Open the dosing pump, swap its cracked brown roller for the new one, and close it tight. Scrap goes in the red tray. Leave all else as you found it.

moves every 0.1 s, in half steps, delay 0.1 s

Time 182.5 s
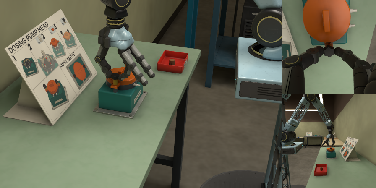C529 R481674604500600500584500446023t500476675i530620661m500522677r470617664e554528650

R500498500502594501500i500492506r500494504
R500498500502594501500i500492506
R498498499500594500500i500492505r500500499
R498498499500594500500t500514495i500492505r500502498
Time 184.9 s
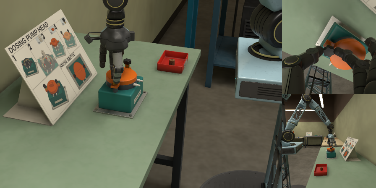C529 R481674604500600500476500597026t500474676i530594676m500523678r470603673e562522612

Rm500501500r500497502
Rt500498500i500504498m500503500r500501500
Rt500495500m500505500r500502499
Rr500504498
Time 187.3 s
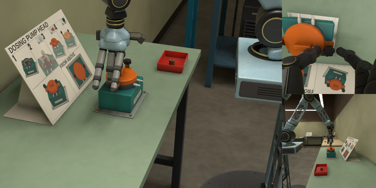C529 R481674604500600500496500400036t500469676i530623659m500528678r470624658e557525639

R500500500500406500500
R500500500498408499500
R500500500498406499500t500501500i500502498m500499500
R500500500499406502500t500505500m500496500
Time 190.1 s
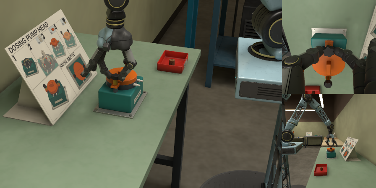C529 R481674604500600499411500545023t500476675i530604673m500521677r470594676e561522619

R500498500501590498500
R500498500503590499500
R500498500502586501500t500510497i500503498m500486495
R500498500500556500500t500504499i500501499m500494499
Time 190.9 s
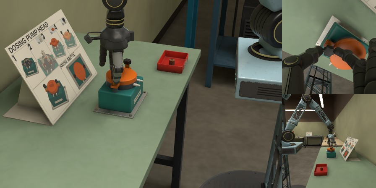C529 R481674604500600500476500597027t500473676i530604673m500523678r470594676e562523612

Rt500497500i500503499m500503500r500504498
Rt500495500m500504500
Rt500496500
R502500501500492500500t500498500i500509494r500512494
R502500501500458500500i500507495m500502500r500515492
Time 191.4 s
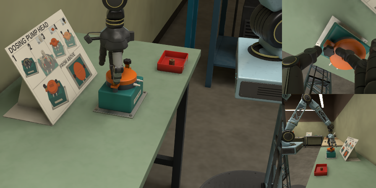C529 R481674604500600500475500597035t500469675i530606671m500527677r470598674e562523612

R500500500499424502500i500513490r500519488
R499500502499410502500i500508493r500514491
R500500500500408500500i500507494r500511492
R500500500500410500500i500505496r500507494
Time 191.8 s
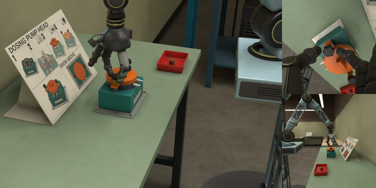C529 R481674604499600500427500568036t500469675i530614666m500529678r470619662e561522617

R500500500500410500500i500506495
R501500503500410500500r500505496
R499500502500410500500i500505496r500505496
R500500500498410499500i500505496
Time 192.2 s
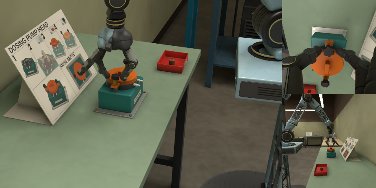C529 R481674604499600500400499505036t500469675i530616664m500529678r470621660e560522623

R500500500498410499500i500505496
R499500502500408500500i500505496
R500500500500408500500i500505496
R500500500500410500500e492506537
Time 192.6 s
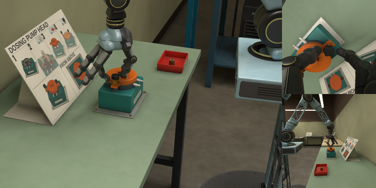C529 R481674604499600500421500439036t500469675i530621660m500529678r470625657e559523630

R500500500500410500500
R500500500500408500500
R500500500500408500500
R500500500500406500500
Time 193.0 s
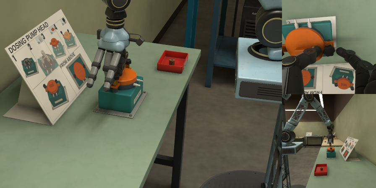C529 R481674604499600500479500402036t500469675i530625657m500529678r470625657e557525638

R499500502498406499500
R500500500498406499500
R500500500500406500500
R500500500500406500500
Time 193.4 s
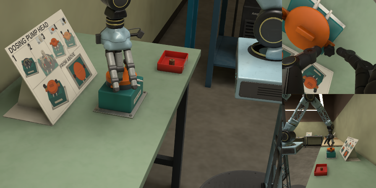C529 R481674604500600500549500413036t500469675i530625657m500529678r470625657e555527647

R500500500500406500500t500504500m500497500
R499500502500406500500m500496500
R502500501500428500500t500504500
R500500500500466500500t500504500m500496500
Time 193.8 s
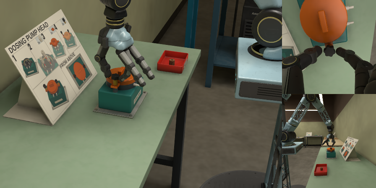C529 R481674604500600500594500466031t500472675i530625657m500526678r470625657e553530655

R500500500498514499500t500504501m500496501
R500500500500562500500
R500500500500588500500t500508497i500497503m500487495r500498502
R501500498500596500500t500516493i500493506m500473488r500494505
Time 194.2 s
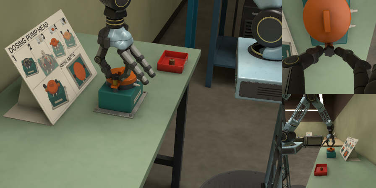C529 R481674604500600500585500447026t500475676i530625657m500524679r470625657e554528651

R500500500500596500500i500493506r500492506
R500498500500596500500t500513495i500492506m500479492r500492506
R498498499500596500500t500512495i500492506m500480492r500492506
R498498499502594501500i500492506r500492505
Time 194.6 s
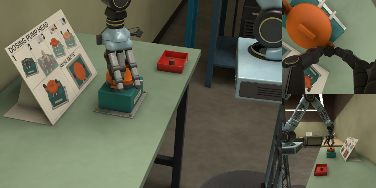C529 R481674604500600499526499403023t500476675i530616664m500522677r470616664e556525641

R498498499502594501500i500492505r500492505
R498498499500594500500i500492505r500492505
R499498502500592500500t500516494i500493504m500477491r500492505
R499498502500592500500i500492504m500476490r500492505
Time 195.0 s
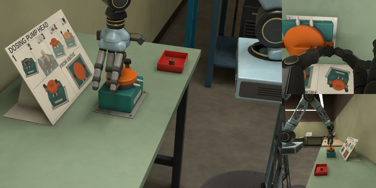C529 R481674604500600499456499410023t500476675i530606671m500522677r470606670e558524633

R497498501500592500500t500517494r500491504
R497498501501590498500i500494503r500493503
R499498502503590499500i500494503r500495502
R499498502502590501500
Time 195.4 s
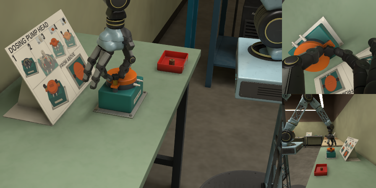C529 R481674604500600499408500460023t500476675i530599674m500522677r470596675e559523626

R499498502500590500500
R499498502500592500500
R499498502500592500500t500516494m500477491
R499498502500590500500
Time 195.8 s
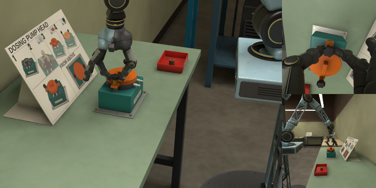C529 R481674604500600499404500529023t500476675i530595676m500522677r470595676e560522620

R499498502501590498500
R500498500503592499500
R500498500502592501500t500515495m500479492
R499498502500586500500t500512496m500483494
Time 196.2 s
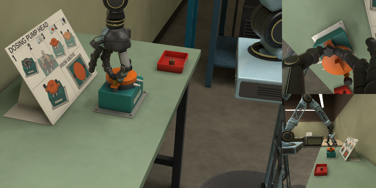C529 R481674604500600500446500584023t500476675i530595676m500521677r470595676e561523613

R499498502500554500500t500505499m500493498
Rt500500499m500500499
R500498500500502500500t500499500m500501500
hold
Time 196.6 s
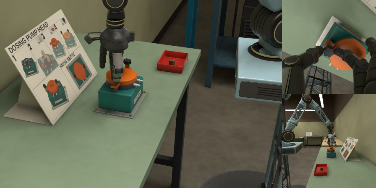C529 R481674604500600500476500597026t500474676i530595676m500523677r470595676e562523611

Rt500499500m500501500
Rt500498500m500502500
Rt500496500m500503500
hold
R502500501500490500500t500498500i500512494m500502500r500512494
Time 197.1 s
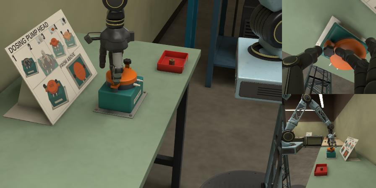C529 R481674604500600500476500597033t500470676i530595676m500526678r470595676e562523611

R502500501500456500500t500499500i500519490m500502500r500517491
R500500500500424500500i500523486r500517490
R499500502500410500500i500517488r500516489
R500500500500406500500i500510492m500501500r500513490
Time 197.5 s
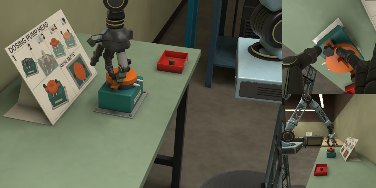C529 R481674604500600500433500574035t500470676i530618663m500528678r470614665e561522616

R500500500500406500500i500505496r500510492
R500500500498408499500t500499500i500504496
R500500500498408499500
R501500503500408500500
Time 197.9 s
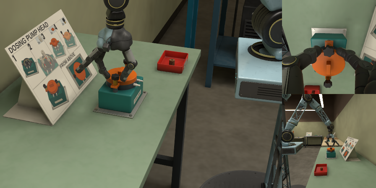C529 R481674604500600500401500512036t500469676i530623658m500528678r470624658e560523622

R502500501500408500500r500501499e494502538
R500500500498408499500t500504500m500497500
R499500502498410499500t500505500m500496500
R500500500500418500500t500505500
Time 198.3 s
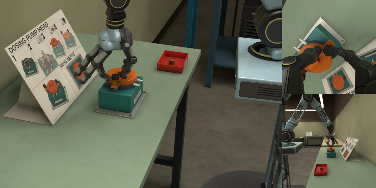C529 R481674604500600500417500444032t500471676i530625657m500526678r470624657e559523630

R501500498500450500500t500505500m500496500
R500500500500494500500t500504500m500496500
R500500500500544500500t500503499i500499501m500495499r500499501
R500500500500580500500t500511496i500495505m500484494r500495505
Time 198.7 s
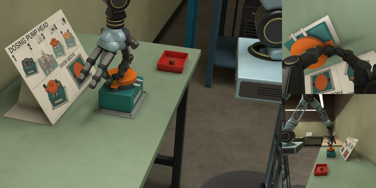C529 R481674604500600500422500438026t500475676i530624657m500524678r470624657e559523630

R500500500500592500500t500518493i500493506m500473489r500493506
R500500500500594500500t500517493i500493506m500475489r500493506
R500498500500592500500t500517494i500492506m500476491r500492506
R500498500500592500500t500516494i500492506m500477491r500492506
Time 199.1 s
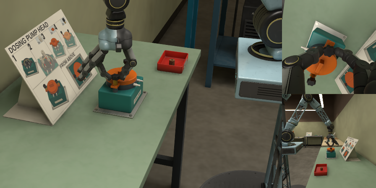C529 R481674604500600500400500504022t500476675i530617664m500522677r470617664e560523624

R500498500500592500500i500492506m500478492r500492506
R500498500502592501500t500515495i500492505r500492505
R498498499502592501500i500492505m500479492r500492505
R498498499500592500500t500514495i500494504r500494504
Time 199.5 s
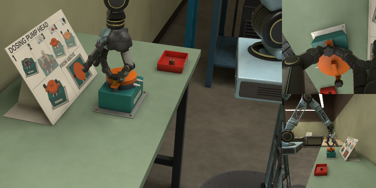C529 R481674604500600500427500568023t500476675i530607671m500522677r470607671e561522617

R498498499500594500500i500493504m500480492r500493504
R498498499500584500500t500510497i500496502m500486495r500496502
R498498499500548500500t500503499i500501499m500496499r500501499
Rt500499500i500505497m500501500r500505497
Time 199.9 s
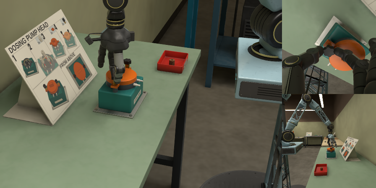C529 R481674604500600500476500597024t500475676i530601674m500522677r470601674e562523612

hold
Rt500499500
Rm500501500
R500500500500500500500t500497500m500503500
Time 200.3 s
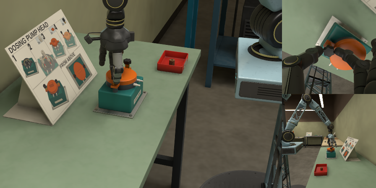C529 R481674604500600500476500597028t500473676i530606671m500524678r470606671e562523612

Rt500496500m500504500
hold
Ri500508495r500508495
R502500501500490500500i500513491m500501500r500513491
R502500501500456500500t500499500i500513490m500501500r500513490
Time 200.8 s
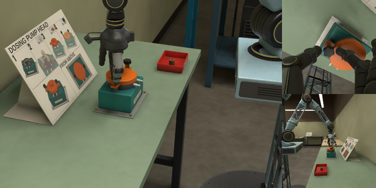C529 R481674604500600500475500597035t500470676i530610669m500527678r470610669e562523612

R499500502500424500500i500511491r500511491
R499500502500410500500i500507494r500507494
R500500500500406500500i500505496r500505496
R500500500500406500500
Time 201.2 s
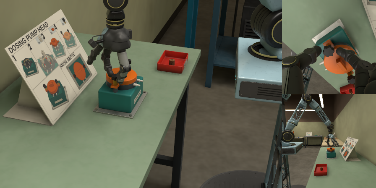C529 R481674604500600500427500568036t500469676i530622659m500528678r470622659e561522618

R499500502498408499500
R499500502498408499500
R502500501500408500500
R502500501500408500500
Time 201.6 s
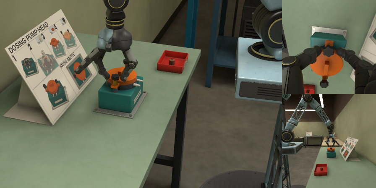C529 R481674604500600500400500503036t500469676i530624657m500528678r470624657e560523624

R500500500498408499500
R500498500498408499500
R500498500500408500500
R500500500500408500500
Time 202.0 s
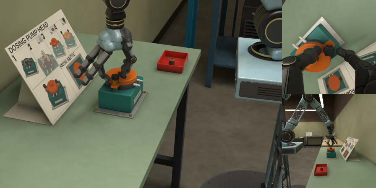C529 R481674604500600500423500437036t500469676i530624657m500528678r470624657e558523631

R499502502500408500500
R499500502500408500500t500501500
R500500500498408499500t500504500m500496500
R500500500498408499500t500505500
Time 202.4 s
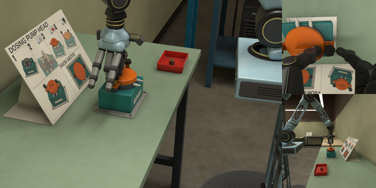C529 R481674604500600500483500401036t500469676i530624657m500528678r470624657e557525638

R499500502500430500500t500505500m500496500
R500500500500468500500t500505500m500496500
R501500498t500502499m500496499
R500500500500500500500t500509497i500496503m500484495r500496503
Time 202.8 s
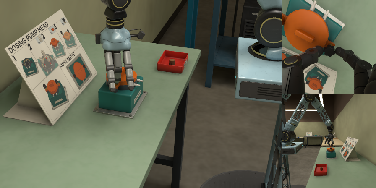C529 R481674604500600500525500403026t500475676i530624657m500524678r470624657e556526642

Rt500518493i500493506m500473489r500493506
Rt500520492i500493506m500469486r500492506
R499498502500522500500t500520492i500492506m500471487r500492506
R500498500500560500500t500518493i500492506m500473488r500492506
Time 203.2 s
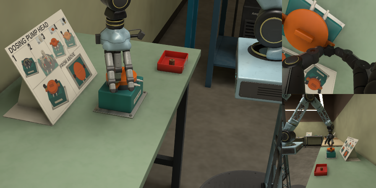C529 R481674604500600500523500403022t500477675i530618663m500522677r470617663e556526641

R500498500500586500500t500517494i500492506m500474489r500492505
R500498500500594500500t500516494i500492505m500475490r500492505
R500498500500594500500i500492505m500476490r500492505
R500498500502592501500t500515495i500494504m500476491r500492505
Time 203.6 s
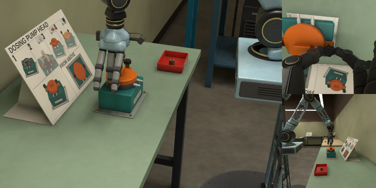C529 R481674604500600499460500408022t500477675i530608670m500522677r470607670e558524634

R500498500502580501500i500493504m500477491r500492505
R500498500500556500500i500495502r500493504
R500498500500540500500t500515495i500498501m500479492
R500498500500536500500t500514495i500498501
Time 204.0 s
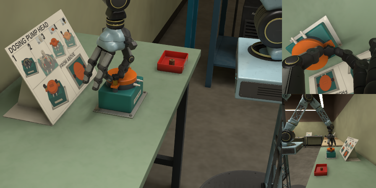C529 R481674604500600500419500441022t500476675i530600674m500522677r470599675e559523629

R500500500500536500500i500496502m500480492
R500500500500536500500t500513495i500497501r500499500
R500498500500536500500i500498501m500481493
R500498500500536500500i500498501r500499500
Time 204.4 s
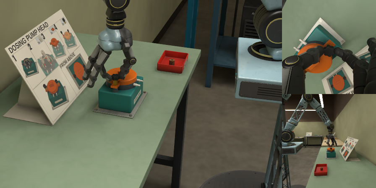C529 R481674604500600500406500466023t500476676i530597675m500522677r470597676e559523626

R500500500500536500500i500497501r500498501
R500500500500536500500
R500498500502536501500
R498498499502536501500
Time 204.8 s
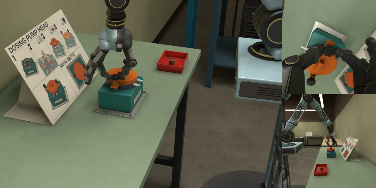C529 R481674604500600500400500492023t500476675i530594677m500522678r470595676e560523624

R498500499500532500500
R500500500500522500500
R500498500500514500500
R500500500500496500500
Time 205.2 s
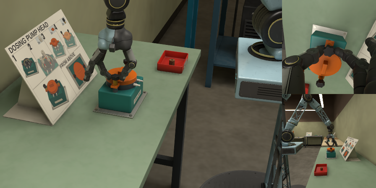C529 R481674604500600500401500512023t500476675i530594676m500522678r470595677e560522622

hold
hold
hold
hold
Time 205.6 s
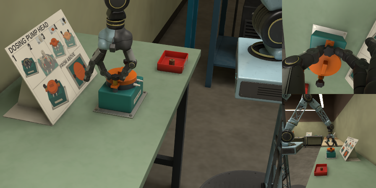C529 R481674604500600500400500509025t500475676i530594676m500523678r470595677e560523622

Rt500508497m500488496
Rt500501500m500498500
Rt500499500m500501500
hold
Rt500499500m500501500
hold
Rt500496500m500504500
R500498500t500493500i500514493m500507500r500514493
R500484500i500520489r500519490
R500464500t500499500i500523486m500501500r500517490
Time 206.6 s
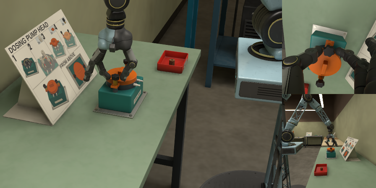C529 R481674604500600500400500509036t500470676i530601673m500528678r470602674e561522622

R500446500t500498500i500516489m500502500r500512491
R502434501t500495500i500511491m500505500r500509493
R510416501501500498500t500491500m500509500r500511491
R520404502t500490500i500504496m500509500
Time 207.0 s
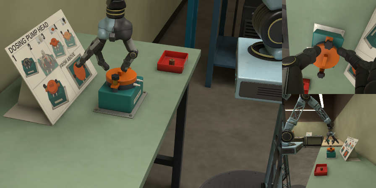C529 R482661604499600500400499509043t500466676i530621660m500533678r470618663e571517623

R532408504i500505496
R540424507
R534446505r500501499
R525464502i500501499m500501500
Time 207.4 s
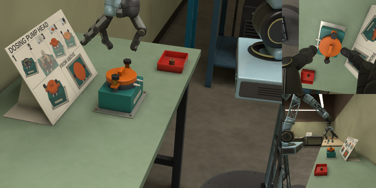C529 R489643605499600500400499509059t500458676i530624657m500540678r470624658e586512624

R513484500
R504496501
hold
hold
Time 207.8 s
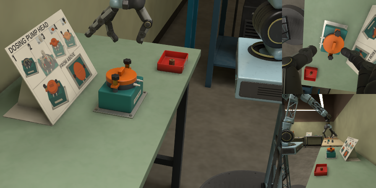C529 R491639605500600500400500509060t500458676i530625657m500540678r470625657e589512624

hold
hold
hold
hold
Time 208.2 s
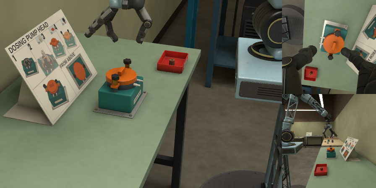C529 R491639605500600500400500509060t500458676i530625657m500540678r470625657e588512624

hold
hold
hold
hold
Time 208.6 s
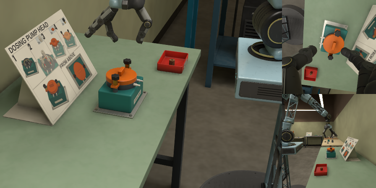C529 R491639605500600500400500509060t500458676i530625657m500540678r470625657e588512624

done
